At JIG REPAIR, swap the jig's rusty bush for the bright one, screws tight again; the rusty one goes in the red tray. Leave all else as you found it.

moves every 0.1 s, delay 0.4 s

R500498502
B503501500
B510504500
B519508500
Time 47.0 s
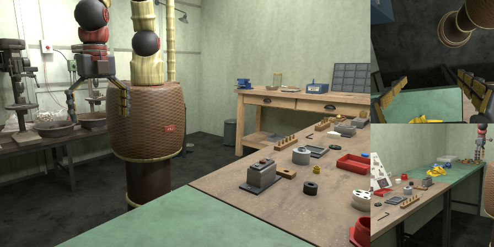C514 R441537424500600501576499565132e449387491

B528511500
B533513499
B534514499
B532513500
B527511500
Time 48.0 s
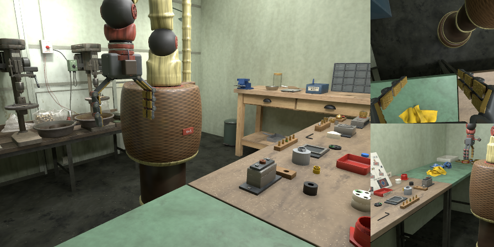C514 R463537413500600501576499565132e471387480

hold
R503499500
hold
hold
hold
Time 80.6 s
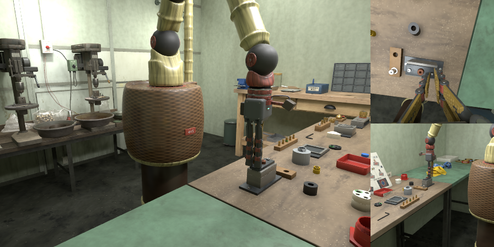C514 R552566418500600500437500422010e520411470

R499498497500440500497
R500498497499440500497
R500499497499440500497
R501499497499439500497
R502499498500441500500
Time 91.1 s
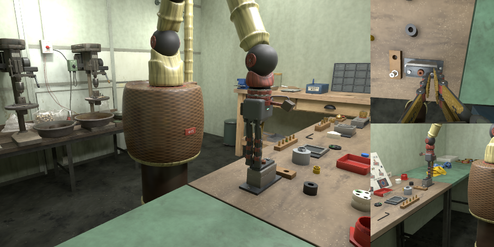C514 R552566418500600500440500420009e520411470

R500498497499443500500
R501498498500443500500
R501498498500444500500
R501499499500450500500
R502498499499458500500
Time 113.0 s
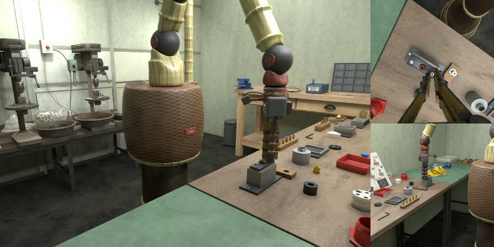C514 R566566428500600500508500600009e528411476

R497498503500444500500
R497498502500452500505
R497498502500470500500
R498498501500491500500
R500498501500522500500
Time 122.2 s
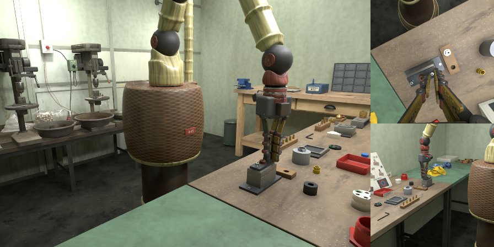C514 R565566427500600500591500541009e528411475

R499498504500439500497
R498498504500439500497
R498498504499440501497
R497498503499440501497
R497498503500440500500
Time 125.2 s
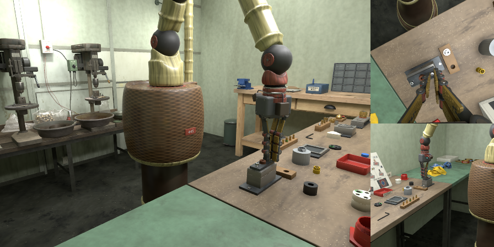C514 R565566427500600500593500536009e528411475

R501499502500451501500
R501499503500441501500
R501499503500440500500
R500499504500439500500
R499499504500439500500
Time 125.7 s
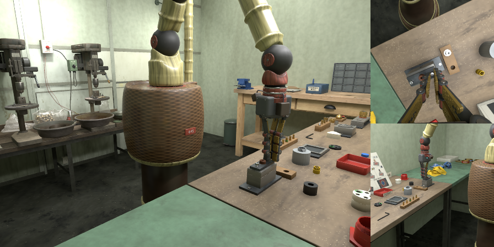C514 R566566427500600500588500548009e528411475

R498499504500440500500
R498499504500440500500
R497499503500440500500
R496499503500440500500
R496499502500444501500
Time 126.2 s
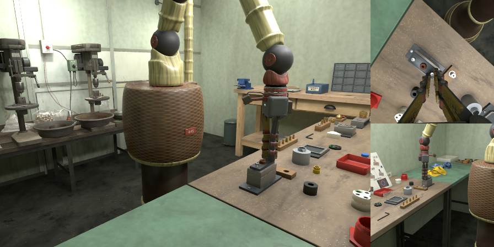C514 R566566428500600500485500599009e528411476

R496499502499452501510
R497499501500470500505
R498499501500491500500
R500499500500521500500
R501499499500547500500
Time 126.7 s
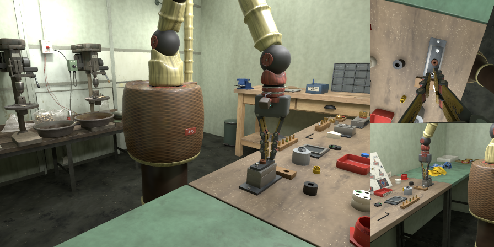C514 R565566430500600500407500536009e528410477

R502498498500559499500
R502498498500560499500
R501498497500560500500
R500499497500561500500
R499499497500561499500
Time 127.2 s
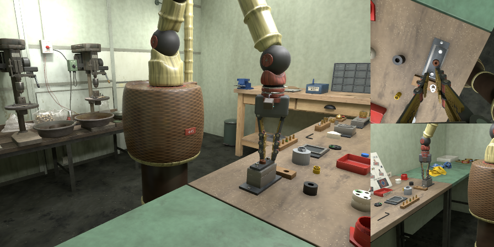C514 R565566430500600500413500550017e528410476

R498498497500560499500
R498498497500560499500
R497498498501560499493
R496499498501556500500
R497498498500548500500
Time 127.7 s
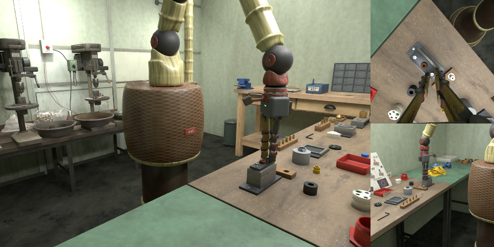C514 R566566428500600500517500598014e528411476

R498499500500530500500
R498498501500509500500
R499499502500479500500
R500498503500453500500
R501498503500441500497
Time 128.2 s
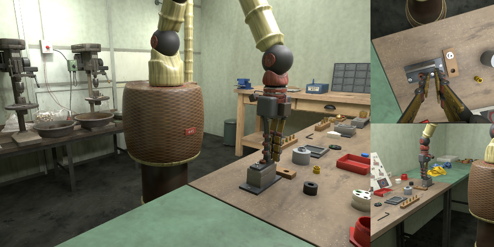C514 R566566427500600500591500541011e528411475

R500498504500439500497
R499498504500439500497
R499499504500440501500
R498499504500440501500
R497499504500440500500
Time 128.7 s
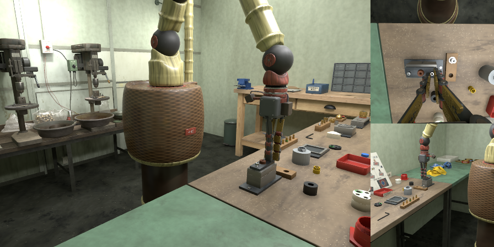C514 R566566427500600500560500580009e528411475

R496499503500440500500
R496499503500440501500
R496499502500444501500
R496499501500451500505
R497499500500470500500
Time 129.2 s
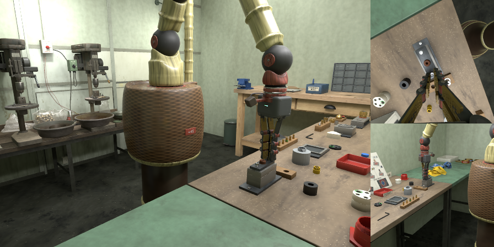C514 R566566429501600500445500583009e528410476

R498499500500492500500
R500499499500521500500
R501499499500546500500
R502498498500558500500
R501498498500561500500
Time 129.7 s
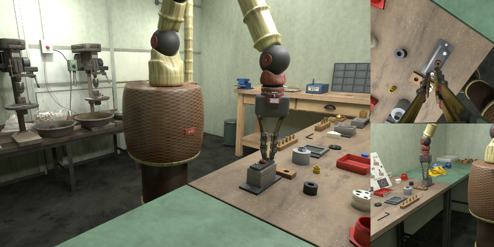C514 R565566430500600501402500520009e528410476

R501498498500561500500
R500498498500560499500
R500498497500560499500
R498498497500561500500
R497498497500561500500
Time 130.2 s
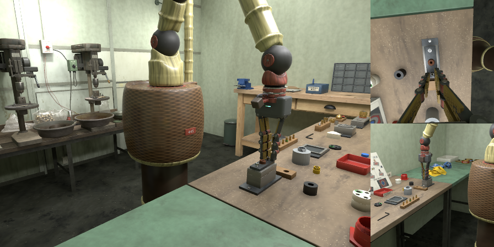C514 R566566429500600500443500582014e528411476

R497499497500560499486
R497499498500555499500
R497498499500548500500
R497498500500531500500
R498499500500509500500
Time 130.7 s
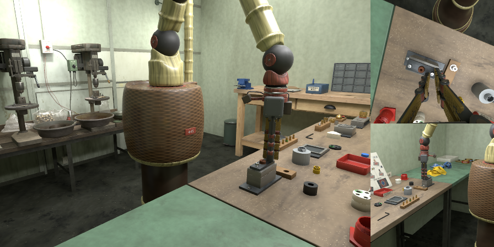C514 R566566427500600500558500581014e528411475

R499499501500479500500
R501499502500454500500
R501499503500442500500
R500499503500440500500
R500499503500441500500
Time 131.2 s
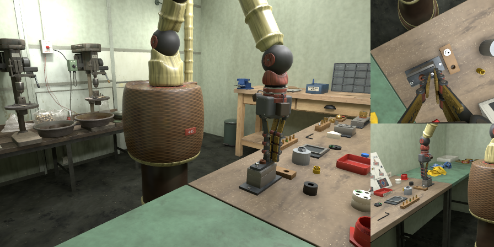C514 R565566427500600499593501538010e528411475

R499499504500441501500
R499499504500441501500
R498499504500441500500
R497499503500441500500
R497499503500442500500
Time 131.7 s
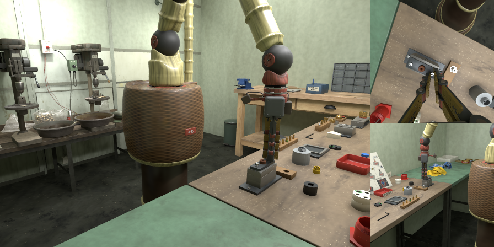C514 R566566428500600500510500600009e528411476

R497499502500448500500
R497498502500457500500
R497497501500469500500
R498496500499479500500
R498496500500489500500
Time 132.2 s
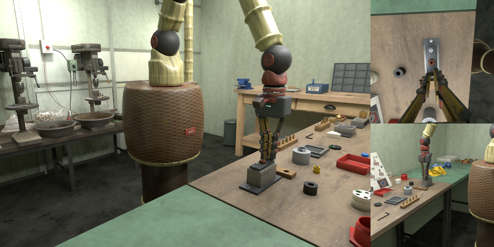C514 R566566429500600500423500564009e528410476

R498497501500497500500
hold
hold
R499500500
R499501500500500500510
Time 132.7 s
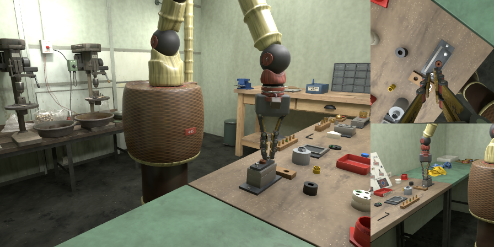C514 R565565430500600500401500517009e528410477

R499500500500500500507
hold
hold
hold
R499499501
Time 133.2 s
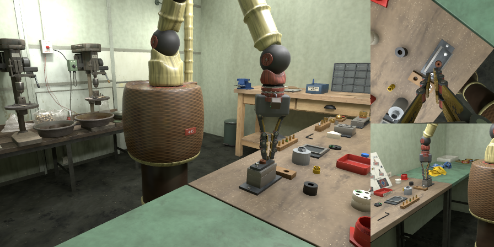C514 R565566430500600500401500517009e528410476

R499498500
R498491500500501499500
R497485498500504499528
R493487494500515500500
R490493490500526500500
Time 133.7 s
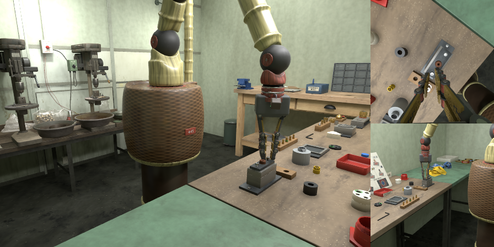C514 R565566430500600500401500517016e528410477

R488496485500534500500
R487498485500535500500
R490502489500526500500
R493507495500515500500
R497509499500506500500
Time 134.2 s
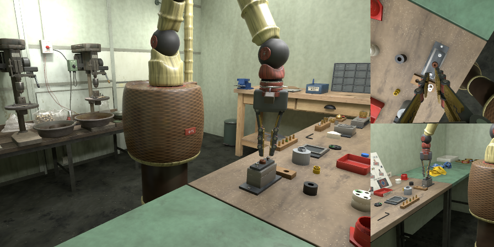C514 R562562427500600500410500543017e524408476

R499510500
R500508500
R499507501500500500478
hold
R498500501
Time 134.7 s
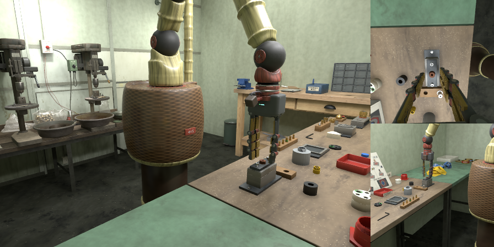C514 R559564423500600500429500571044e524410473

R499498500
hold
hold
hold
hold
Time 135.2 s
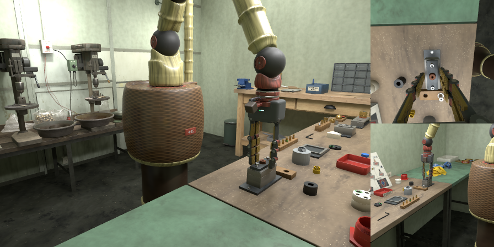C514 R559568422500600500429500571043e524412472

hold
hold
hold
hold
R499496501
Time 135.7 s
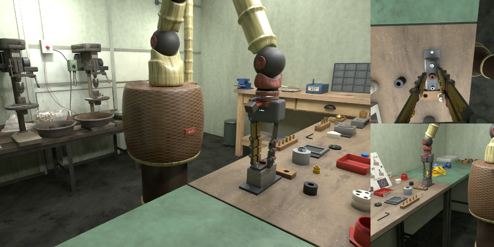C514 R559568422500600500429500571032e525412472

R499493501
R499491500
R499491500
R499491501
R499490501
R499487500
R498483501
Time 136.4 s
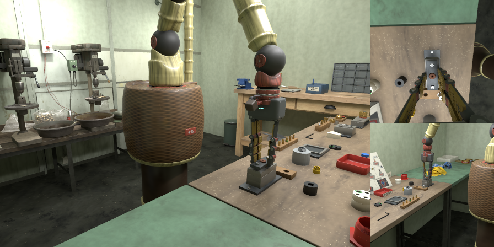C514 R559566422500600500429500571032e524411472

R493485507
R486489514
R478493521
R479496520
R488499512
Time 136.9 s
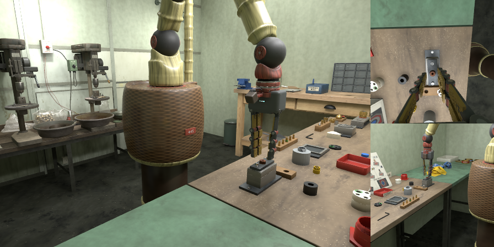C514 R559560422500600500429500571032e522407475

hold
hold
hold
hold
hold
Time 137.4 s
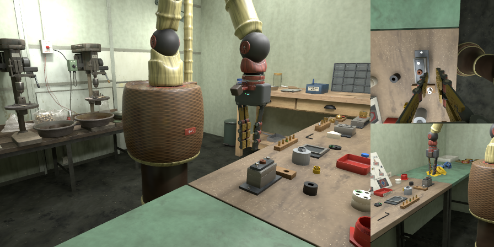C514 R551558431500600500429500571022e518402479

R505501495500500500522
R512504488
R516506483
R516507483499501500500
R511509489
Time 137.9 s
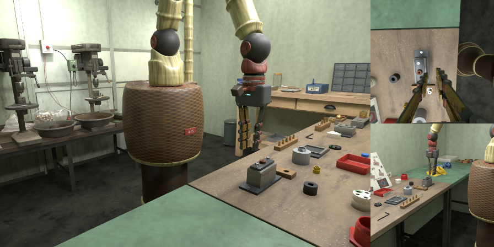C514 R551558430500600500429500571022e518403479

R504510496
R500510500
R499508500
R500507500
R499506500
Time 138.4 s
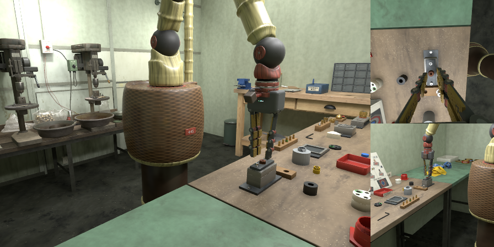C514 R559562423500600500430500571031e523408474

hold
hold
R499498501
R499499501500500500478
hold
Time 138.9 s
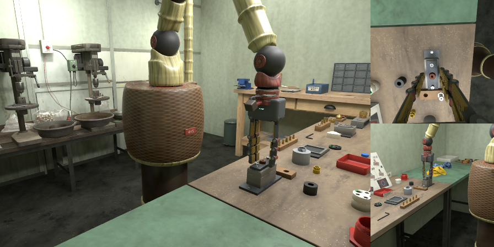C514 R559567422500600500430500571044e524412472

hold
hold
hold
hold
hold
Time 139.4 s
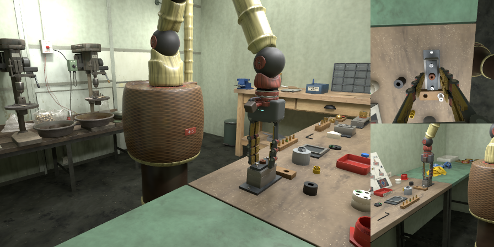C514 R559568423500600500430500571044e525412472

hold
hold
hold
hold
hold
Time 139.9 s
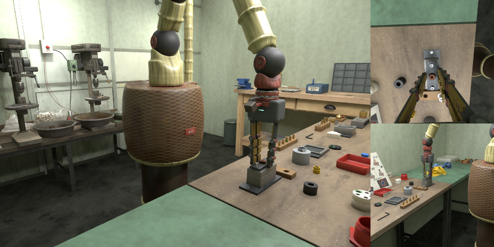C514 R559568422500600500430500571032e525412472

R499496500
R499493500
R499492501
R499492501
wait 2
R499495501
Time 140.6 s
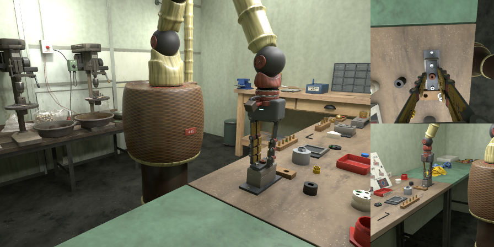C514 R559567422500600500430500571032e524411473

R499498501
R499501501
R499503501
hold
hold
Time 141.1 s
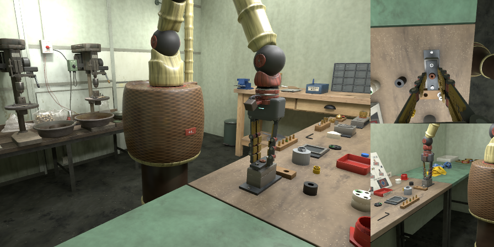C514 R559566422500600500430500571032e524411473

hold
hold
hold
R499499501
hold
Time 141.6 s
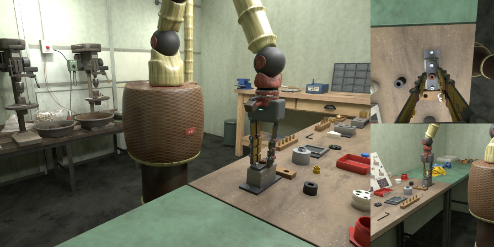C514 R559568423500600499430500571032e525412472

hold
R499498501
R499496501
R498495501
R498494502500501500500
R498494502
R498494502
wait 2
R498497502
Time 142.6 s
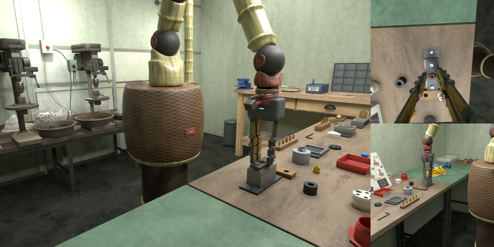C514 R559566423500600499430500572032e524411473

R498501502
R498503502501500500500
R498504502
hold
hold
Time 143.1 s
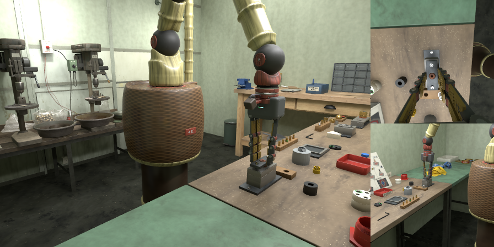C514 R559566423500600499430501572032e524411473

R498499502
hold
R498499502500500500510
R498499502500500500508
hold
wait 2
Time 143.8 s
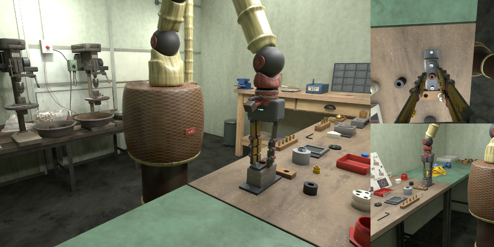C514 R559567423500600500430501572032e524412472

hold
R500498500500502500500
R500498500501511500500
R499496500501522500500
R499494500500533500500
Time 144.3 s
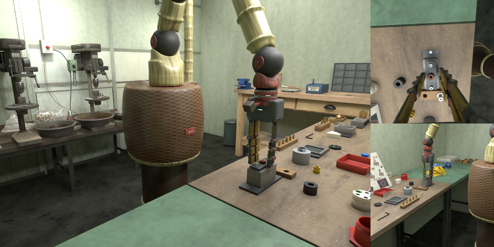C514 R558568423500600500430500572040e524412472

R499493500500540500503
R499494501500543500500
R499495501500544500500
R499494500500544499500
R499493499500544499500
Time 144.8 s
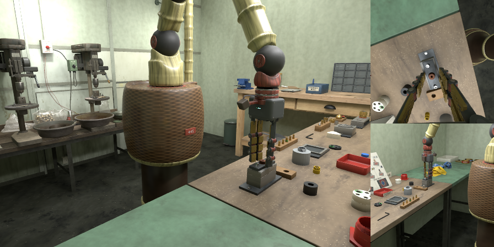C514 R558566423500600500461500592042e524411473

R502492497499543499500
R502490497499553499497
R497491499500557500500
R495494500500555499500
R496497499500549499500
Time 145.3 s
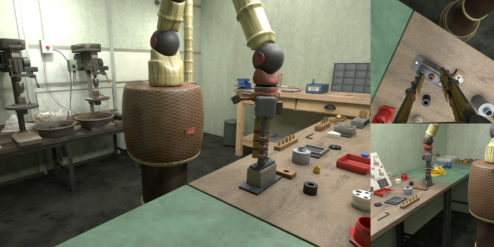C514 R559565423500600500533500594045e524410473

R498497498500542500473
R498497499500538500500
R498497500500536500500
R497497500500535499500
R497496499500535499500
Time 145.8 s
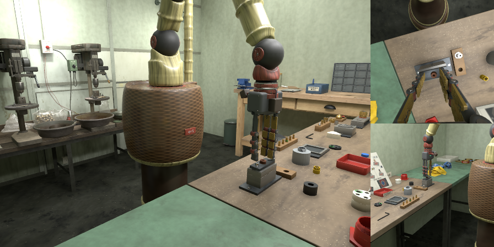C514 R558562422500600500589500546041e523408474

R496497499500537500500
R497497499500538500500
R497498499500540500500
R496498498500542499500
R495498498500543499500
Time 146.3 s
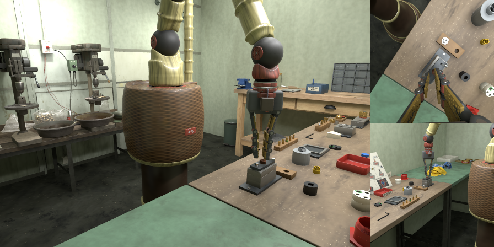C514 R557561422500600500598500482015e522408474

R495498498500544500500
R495499498500544500500
R495499498500544499500
R495499498500544499500
R495498498500543500500
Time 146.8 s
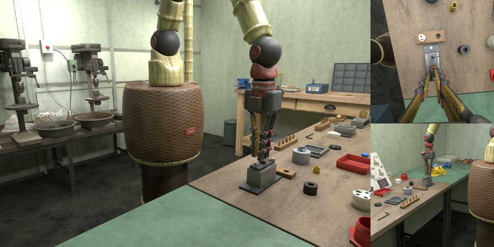C514 R555561420500600500559500419015e521408474

R496499498500541500500
R496499498500539500500
R497499499500533500500
R497499499500527500500
R497500500500521500500
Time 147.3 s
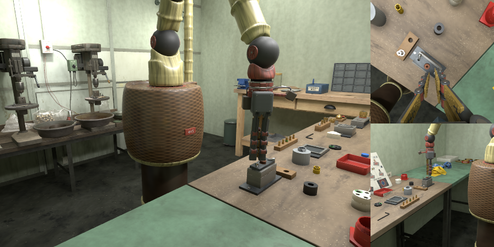C514 R553561419500600500483500402015e520408473

R497502500500516499500
R498505500500509499500
R499508500500503500500
R500507500
R500505500
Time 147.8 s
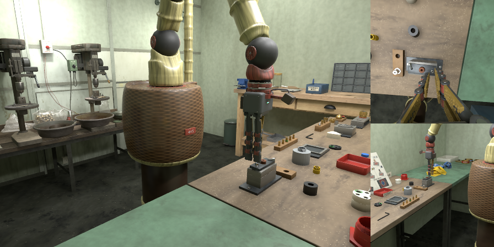C514 R552562418500600500436500423015e519408472

R499502501
hold
hold
hold
R500499501500500500485
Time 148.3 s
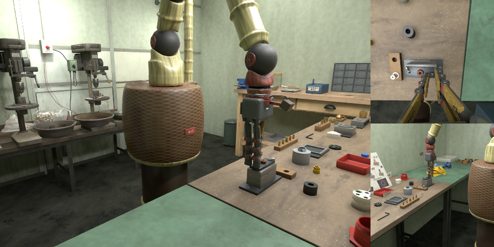C514 R552566418500600500432500427015e520411470

hold
hold
R500499501500499500500
R500499500500497500500
R500498500499493500500
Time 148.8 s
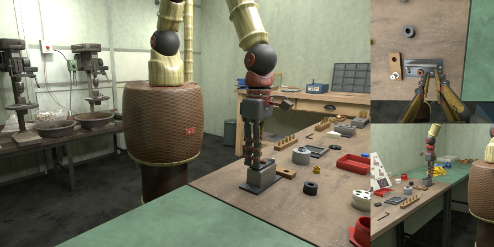C514 R552566418500600500432500427015e520411470

R499498499499473500500
R499498498500452500500
R499498497500442500500
R499498498500440500500
R499498498499439500500
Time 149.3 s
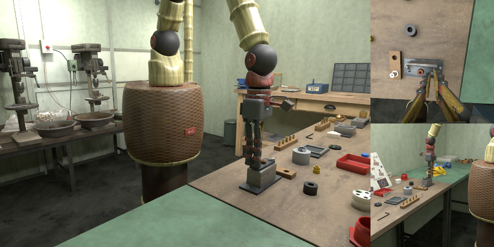C514 R551566418500600500446500416009e520411470

R500498498499439500500
R501498498500439500500
R502498499500441500500
R501498500500447500500
R501498500499456500500
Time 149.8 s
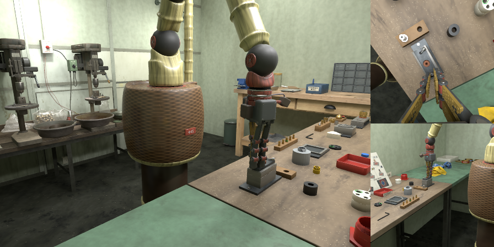C514 R552566416500600500540500408009e520412469

R500498500500474500500
R500498501500490500500
hold
hold
hold
